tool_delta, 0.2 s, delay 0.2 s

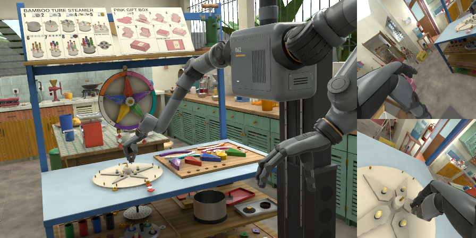R -276 488 1625, 0 100 0, -96 0 27, 0, tips 17 42 123, 24 52 125, 6 50 124, -13 41 63. L 232 298 729, -20 98 2, 98 20 -9, 96, tips 17 13 122, 29 -106 123, 6 -107 125, -18 -107 121. Base. Camera 1381, -1 18 98, 100 7 0

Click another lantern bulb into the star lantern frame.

R503468501500500500500t501504499i500497499m500499500r500500497 L501499500500500500500 B500500500
